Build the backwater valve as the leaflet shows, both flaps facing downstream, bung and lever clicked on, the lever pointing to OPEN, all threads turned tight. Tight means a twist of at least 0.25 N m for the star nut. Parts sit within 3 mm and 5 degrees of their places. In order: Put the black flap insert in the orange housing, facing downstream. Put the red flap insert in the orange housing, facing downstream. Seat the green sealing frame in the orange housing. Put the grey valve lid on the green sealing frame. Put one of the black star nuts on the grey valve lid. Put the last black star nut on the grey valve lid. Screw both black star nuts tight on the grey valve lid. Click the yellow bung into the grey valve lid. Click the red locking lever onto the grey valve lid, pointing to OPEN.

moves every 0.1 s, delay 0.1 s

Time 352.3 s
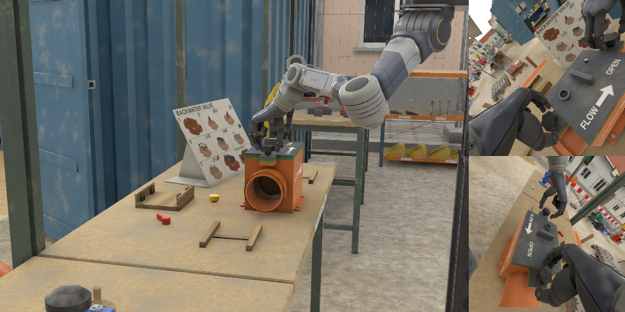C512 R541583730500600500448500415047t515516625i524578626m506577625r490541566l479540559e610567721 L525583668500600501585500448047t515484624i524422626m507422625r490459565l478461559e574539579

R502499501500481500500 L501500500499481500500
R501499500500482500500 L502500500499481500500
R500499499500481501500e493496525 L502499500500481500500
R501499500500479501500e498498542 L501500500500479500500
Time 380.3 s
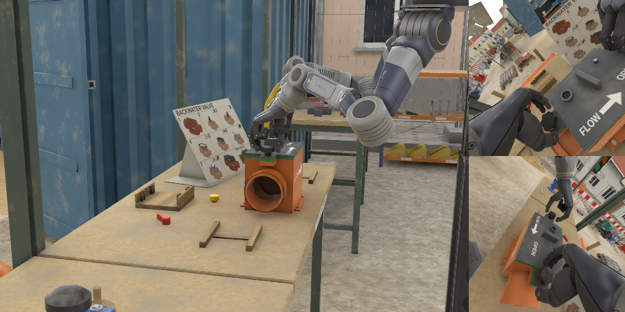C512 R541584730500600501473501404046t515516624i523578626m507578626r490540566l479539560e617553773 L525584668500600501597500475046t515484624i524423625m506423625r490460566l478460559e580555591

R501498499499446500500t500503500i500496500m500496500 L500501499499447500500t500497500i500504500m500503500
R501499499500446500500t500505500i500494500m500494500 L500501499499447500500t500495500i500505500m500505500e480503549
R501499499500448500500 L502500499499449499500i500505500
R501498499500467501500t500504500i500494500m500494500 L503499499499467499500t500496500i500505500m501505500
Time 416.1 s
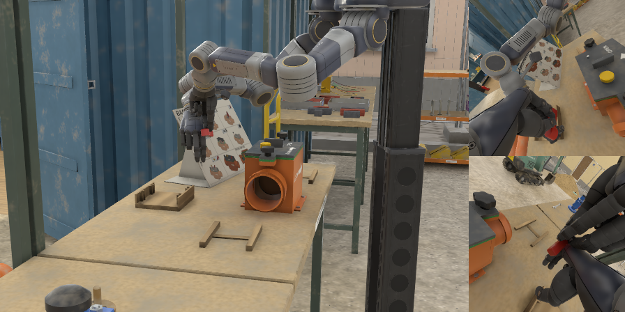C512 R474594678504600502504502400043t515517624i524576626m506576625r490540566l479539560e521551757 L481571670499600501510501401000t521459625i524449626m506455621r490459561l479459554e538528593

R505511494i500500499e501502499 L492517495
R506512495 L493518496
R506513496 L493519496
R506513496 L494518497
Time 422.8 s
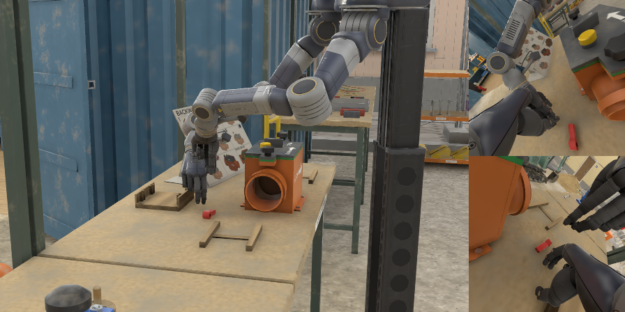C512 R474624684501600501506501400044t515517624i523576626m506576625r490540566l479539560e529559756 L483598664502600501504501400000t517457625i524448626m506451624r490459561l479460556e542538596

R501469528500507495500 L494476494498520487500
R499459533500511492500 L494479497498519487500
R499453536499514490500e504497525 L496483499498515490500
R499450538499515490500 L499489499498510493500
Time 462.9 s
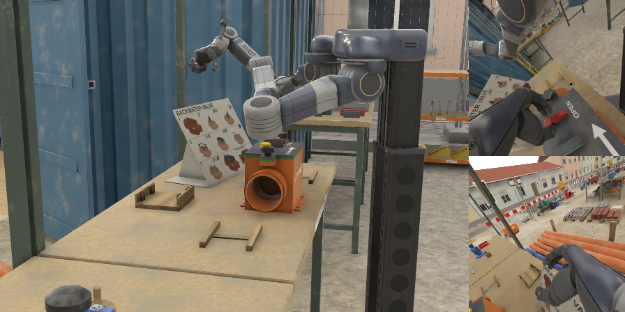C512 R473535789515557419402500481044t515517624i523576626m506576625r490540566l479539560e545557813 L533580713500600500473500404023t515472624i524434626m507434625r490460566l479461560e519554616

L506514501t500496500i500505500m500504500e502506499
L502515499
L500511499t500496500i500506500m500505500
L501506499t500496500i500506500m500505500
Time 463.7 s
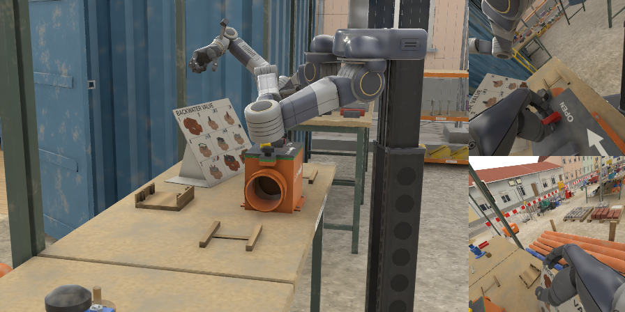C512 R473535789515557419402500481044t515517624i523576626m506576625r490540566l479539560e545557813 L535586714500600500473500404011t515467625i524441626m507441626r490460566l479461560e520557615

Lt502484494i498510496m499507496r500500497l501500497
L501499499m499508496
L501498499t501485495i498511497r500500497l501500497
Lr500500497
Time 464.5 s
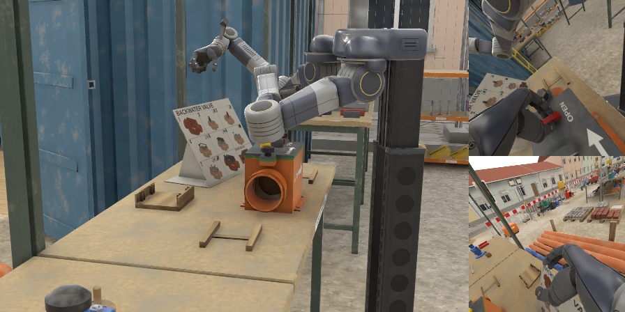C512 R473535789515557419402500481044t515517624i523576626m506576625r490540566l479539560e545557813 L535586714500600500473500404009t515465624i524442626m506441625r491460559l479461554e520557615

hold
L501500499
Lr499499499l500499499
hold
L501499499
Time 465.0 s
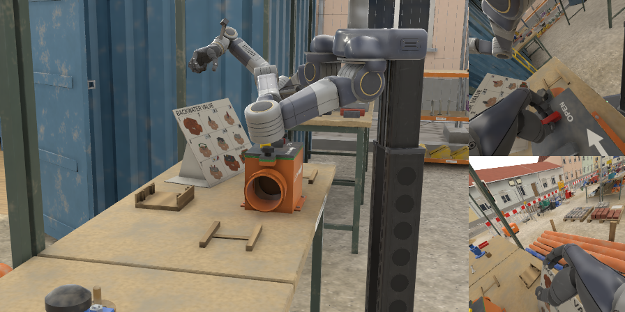C512 R473535789515557419402500481044t515517624i523576626m506576625r490540566l479539560e545557813 L535586714500600500473500404009t515466624i523442626m506441625r490458557l478459552e520557615

Lt501487496i499508497m500506497r500499499l500499499
L501498498t500494499i500503499m500503499
Lt500501500i500499500m500499500r500501500l500501500
L501498498t500502500i499498500m500498500r500501501l500501501
Lt500503500i499497500m500497500
L501499499t500504500i500497500m500497500
Lt500505500i500493500m500495500r500500503l501501502
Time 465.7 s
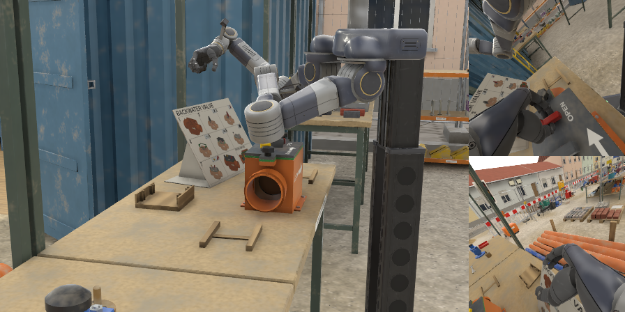C512 R473535789515557419402500481044t515517624i523576626m506576625r490540566l479539560e545557813 L535586714500600500474500404014t515468624i523439626m507438626r490459557l478459552e520557615

L501497499t500504500i500495500r500500504l501502503
L501494499r500501503l501501505
L502488499r500499504
L502482499r500500504l500500503
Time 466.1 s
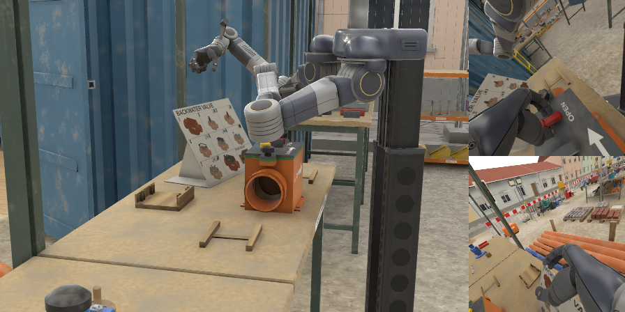C512 R473535789515557419402500481044t515517624i523576626m506576625r490540566l479539560e545557813 L535584714500600500473500404024t515472624i523433626m507434626r490459561l479461555e520556616

L502475499
L501469499l500500502
L501464499r500500502e492476506
L502460499e492473507
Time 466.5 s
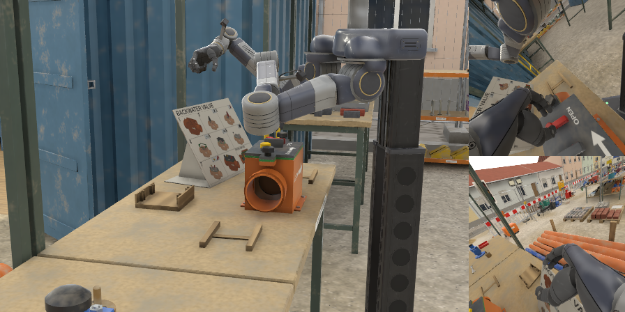C512 R473535789515557419402500481044t515517624i523576626m506576625r490540566l479539560e545558813 L535572714500600500473500404025t515473624i523433626m507433626r490459564l478461559e516547618

L502459499r500501501e493475509
L501459499e495474508
L501462499
L502468499
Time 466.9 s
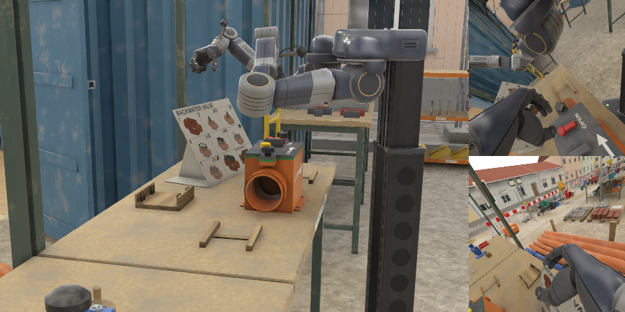C512 R473535789515557419402500481044t515517624i523576626m506576625r490540566l479539560e545557813 L535553714500600500473500404025t515473624i523433626m507433626r490460566l478461559e514536622

L501477499
L501485499
L501492499
hold
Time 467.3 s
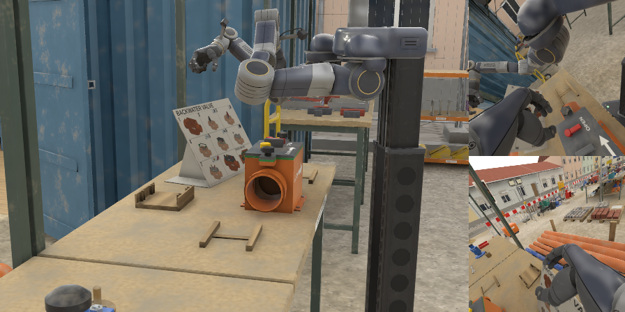C512 R473535789515557419402500481044t515517624i523576626m506576625r490540566l479539560e545557813 L535545714500600500473500404025t515473624i523433626m507433626r490460566l478461559e513532623

hold
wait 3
L502500498
hold
hold
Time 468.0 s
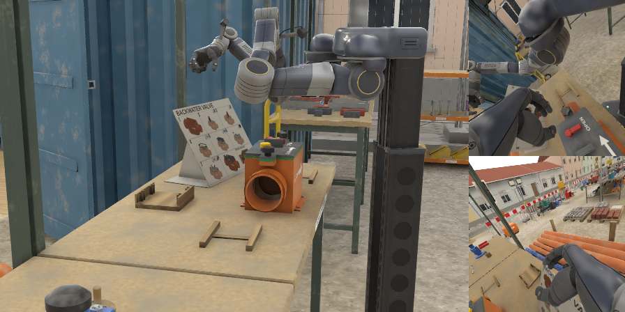C512 R473535789515557419402500481044t515517624i523576626m506576625r490540566l479539560e545557813 L535544713500600500473500404025t515473624i523433626m507433626r490460566l478461559e513532623

hold
hold
hold
hold
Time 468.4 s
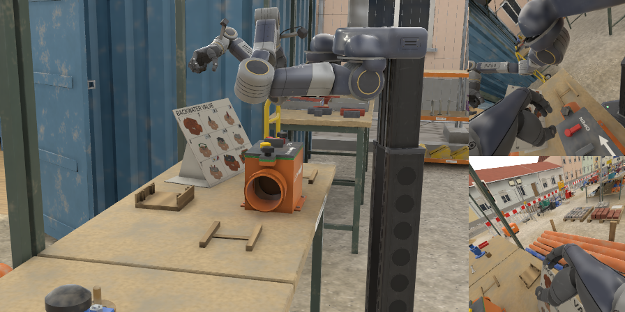C512 R473535789515557419402500481044t515517624i523576626m506576625r490540566l479539560e545557813 L535544713500600500473500404025t515473624i523433626m507433626r490460566l478461559e513532623

hold
hold
hold
hold
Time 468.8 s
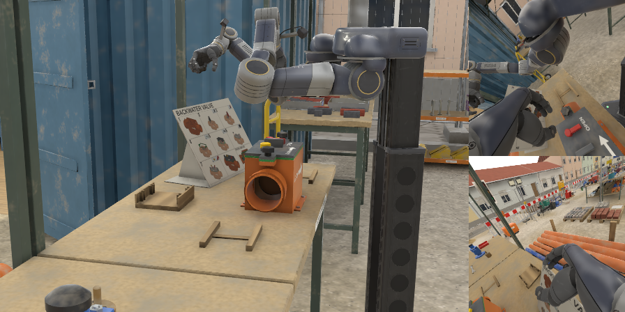C512 R473535789515557419402500481044t515517624i523576626m506576625r490540566l479539560e545557813 L535544713500600500473500404025t515473624i523433626m507433626r490460566l478461559e513532623

done
